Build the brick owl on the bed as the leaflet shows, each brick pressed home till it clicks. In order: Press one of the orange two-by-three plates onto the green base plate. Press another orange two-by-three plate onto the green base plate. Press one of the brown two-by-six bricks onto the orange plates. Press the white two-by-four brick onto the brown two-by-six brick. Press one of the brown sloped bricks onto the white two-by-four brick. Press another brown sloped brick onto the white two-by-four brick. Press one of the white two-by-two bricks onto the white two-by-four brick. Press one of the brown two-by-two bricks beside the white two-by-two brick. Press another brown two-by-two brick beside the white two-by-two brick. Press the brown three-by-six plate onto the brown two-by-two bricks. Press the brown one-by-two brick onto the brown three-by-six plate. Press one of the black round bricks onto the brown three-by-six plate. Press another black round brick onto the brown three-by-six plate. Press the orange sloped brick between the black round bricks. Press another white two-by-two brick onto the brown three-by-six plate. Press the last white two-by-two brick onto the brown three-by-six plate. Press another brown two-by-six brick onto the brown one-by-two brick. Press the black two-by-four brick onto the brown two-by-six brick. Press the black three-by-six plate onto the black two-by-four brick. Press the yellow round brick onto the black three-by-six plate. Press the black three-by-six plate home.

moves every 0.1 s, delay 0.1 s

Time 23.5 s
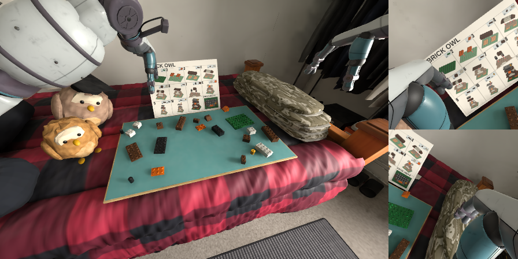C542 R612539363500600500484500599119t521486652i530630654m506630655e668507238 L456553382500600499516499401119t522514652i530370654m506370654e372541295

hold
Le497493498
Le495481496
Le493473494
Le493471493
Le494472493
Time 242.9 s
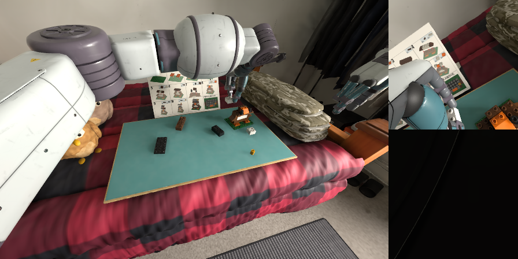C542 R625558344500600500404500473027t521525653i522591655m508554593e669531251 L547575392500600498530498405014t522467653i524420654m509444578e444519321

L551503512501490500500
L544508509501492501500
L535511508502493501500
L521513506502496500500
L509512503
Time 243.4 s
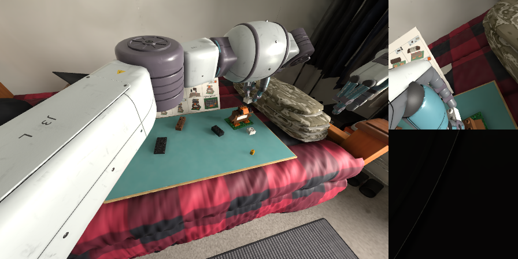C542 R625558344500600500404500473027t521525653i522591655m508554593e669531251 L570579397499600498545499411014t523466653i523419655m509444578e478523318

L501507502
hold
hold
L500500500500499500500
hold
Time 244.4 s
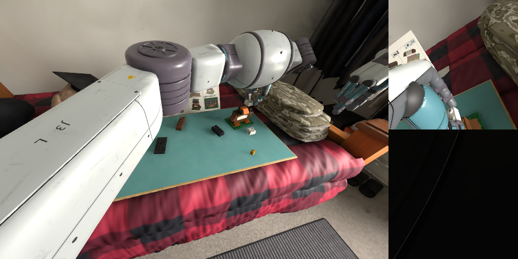C542 R625558344500600500404500473027t521525653i522591655m508554593e669531251 L571582397493600502539505408014t523466653i523419655m509444578e482525317

L500512500
L500510500
L499506498
L499504497t500490498i501512497
L499504498
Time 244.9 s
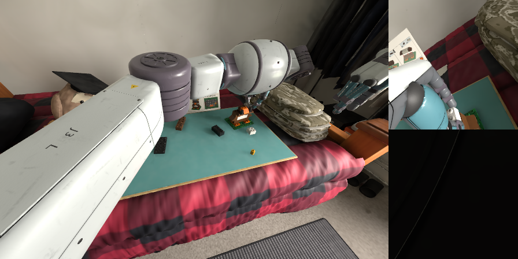C542 R625558344500600500404500473027t521525653i522591655m508554593e669531251 L571587396492600502538505408014t523466653i523419655m509444578e482529318

L499505500
L499504500
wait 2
L500501500t500494499i501506499
L500500500t499500500i500500501
Lt500501500i500499500
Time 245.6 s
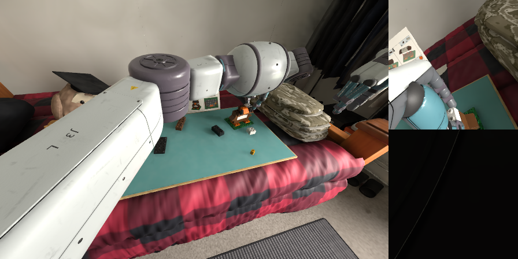C542 R625558344500600500404500473027t521525653i522591655m508554593e669531251 L571587396492600502538505408015t522467653i523419655m509444578e481530318

hold
L499500500t500501500i500499499
L499497500t500501500
L500491499t500505500i499495500m500500501
L500487497500500499500t500507500i499493500m500501506
L500487489499501497500t499505500m500500507
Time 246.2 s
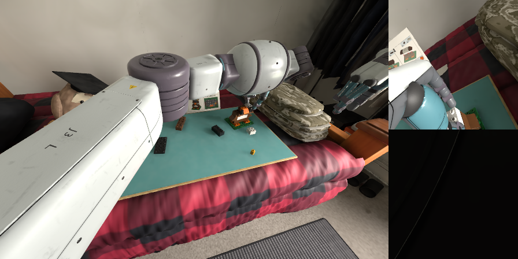C542 R625558344500600500404500473027t521525653i522591655m508554593e669531251 L571586395492600502538505408019t522470653i523417655m509444578e481529318

L500490481498501495500t500501500m500500507e481494504
L500496481498500495500t500499500m500500507
L500502486499500496500m500501506
L501507492i500501500m500501505
L500508498499500499500m500500503
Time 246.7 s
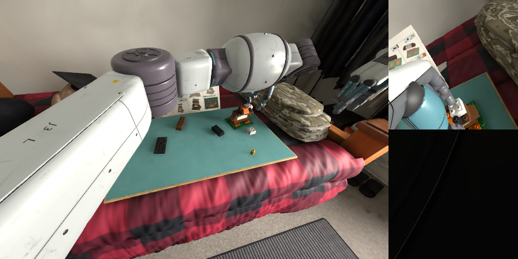C542 R625558344500600500404500473027t521525653i522591655m508554593e669531251 L571582388499600501537501407025t522474653i522410655m509445589e474528320

L500507500m500500502
L500507500
L500509500
L500511500
L500512500
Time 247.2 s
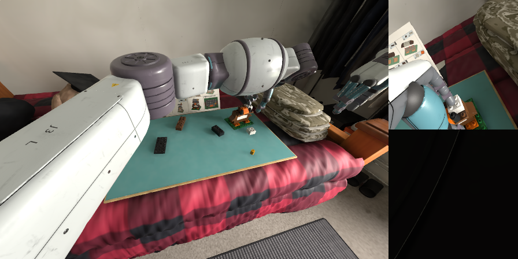C542 R625558344500600500404500473027t521525653i522591655m508554593e669531251 L571585387500600501537501407024t522473653i522412655m509446593e473530320

L500514500i500499500
L501514500
hold
Li500498501
hold
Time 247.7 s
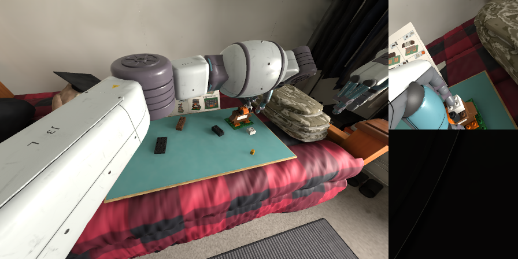C542 R625558344500600501404500473027t521525653i522591655m508554593e669531252 L571585388500600503538503407024t522473653i522412654m509446593e473531321

L501512500
L501509500
L501505501
L500501501
R500501502 L500497501e502496500
R496501502 L500494500e502493500
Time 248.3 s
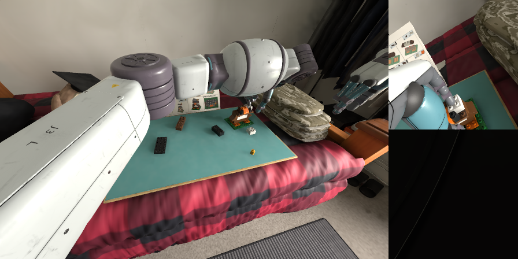C542 R625558344500600500404500473027t521525653i522591655m508554593e669531251 L571585387500600501538501407025t522473653i522411655m509446593e473530320

R490503504 L500491500i499499501
R482508508 L498488500i500501500
R474513512 L493485500500498500500
R467519515500501500500 L479486500500493500500
R462523516 L465488500500489500500e475494503
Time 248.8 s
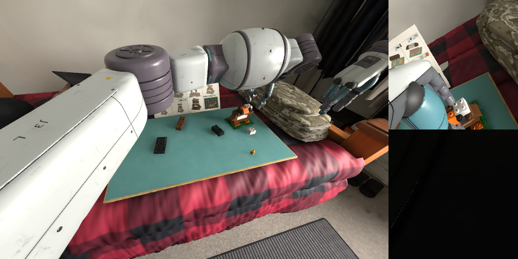C542 R616562348500600500404500473027t521525653i522591655m508554593e668530255 L569579387500600501540500408025t522473653i522411655m509446593e472526320

R460525517e493497520 L453494500499485500500e467495503
R460525518 L447501499499483500500e464496503
R461528517 L444507499499482500500e464489502
R462529517 L444509499499482501500e463491500
R463529517 L445510499499483501500e464500500
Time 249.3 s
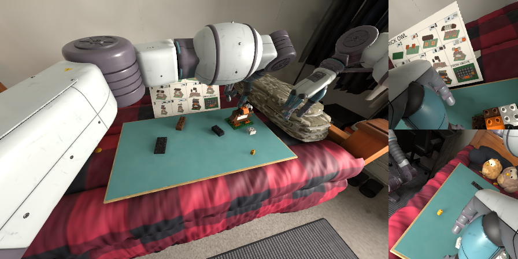C542 R595576357501600499404500473027t521525653i522591655m508554593e663528266 L543578387501600501564500423025t522473653i522411655m509446593e455523322

R464530516 L445513499499483501500e466498499
R465532516 L445516499499482501500e469483496
R468533514 L446515499499482501500e471477494
R475531511 L446515499499483501500e474479494
R483527508 L446517499499483500500e472491495
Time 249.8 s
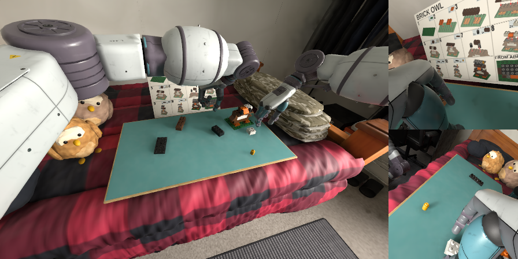C542 R576593366500600499404500473027t521525653i522591655m508554593e656528281 L514586386500600501585500448025t522473653i522411655m509446593e437518320

R491521505 L447518499499483500500e469502495
R496514502 L449520499499484501500e471510496
R498506500 L455519500499486501500e477511497
R500502499 L464518499499488500500e480512497
L476513499500492500500e487508498
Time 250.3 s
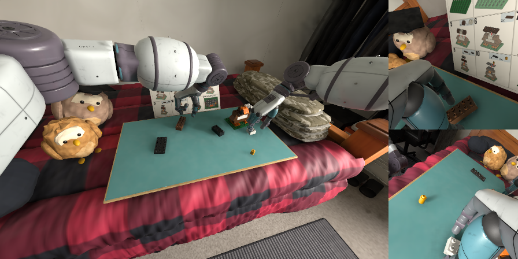C542 R572601367500600500404500474027t521525653i522591655m508554593e654530285 L487595386500600500597500474025t522473653i522411655m509446593e421518318

L487511499500496501500
L495506500
hold
hold
hold
R496501501
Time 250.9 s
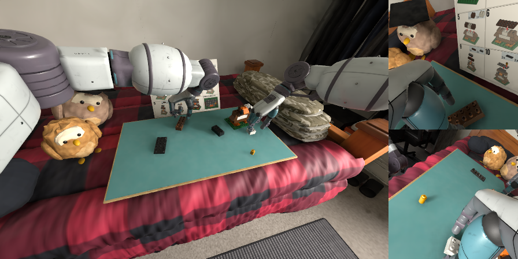C542 R572601367500600500404500474027t521525653i522591655m508554593e654529285 L482599385500600500598500479025t522473653i522411655m509446593e417521317

R492504502500499500500 L500500500
R492509501500498500500
R494512501
R498511500500499500500
R500508500
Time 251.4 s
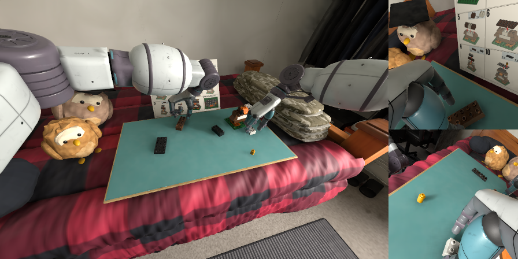C542 R569604368500600500404500472027t521525653i522591655m508554593e652530287 L482599385500600500598500479025t522473653i522411655m509446593e417521317

hold
hold
Rt500502500i500499500
Rt500505500i500496500
hold
Rt500504500i500496500
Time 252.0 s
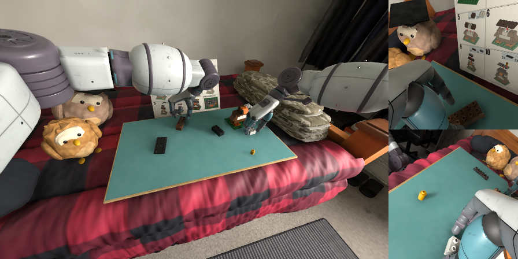C542 R569606368500600500404500471025t521527653i522590655m508554593e652530288 L482599385500600500598500479025t522473653i522411655m509446593e417521317

Rt500504500i500496500
Ri501496500
Rt500504500i501495500
Rt500504500i501496500
Rt500504500i500496500
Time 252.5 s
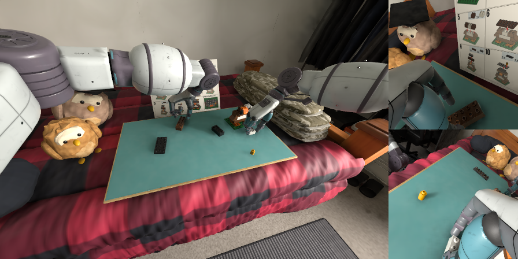C542 R569606368500600500404500471016t522532653i523584655m508554593e652530288 L482599385500600500598500479025t522473653i522411655m509446593e417521317

Rt500502499i500498499m500500499
Rt500506498i500494498m500500497
Rt501510497i501489497m500499496
Rt501511498m500500496
Rm500500496
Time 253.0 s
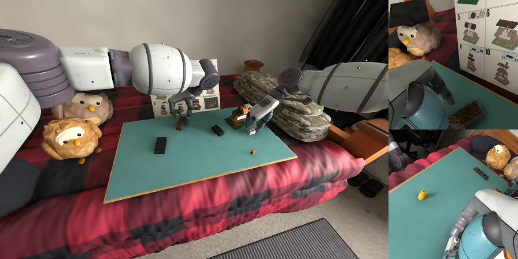C542 R569606368500600500404500471013t521534653i523582654m508554590e652530288 L482599385500600500598500479025t522473653i522411655m509446593e417521317

Rm500500496
Rm500500496
Rm500500496
Lt499500500
Rm500500496 Lt499504501i500494501m499500505
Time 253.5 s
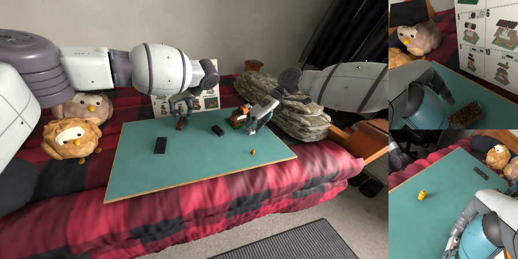C542 R569606368500600500404500471013t521535653i523582654m509554584e652530288 L482599385500600500598500479025t522473653i522411655m509446593e417521317

Lt499516502i502484502m498494527
Lt500528501i506469501m497465553
Rm500501498 Lt501532498i508471499m501437553
Lt501526496i505480497m502438533
Lt500515497i506489497m502455509
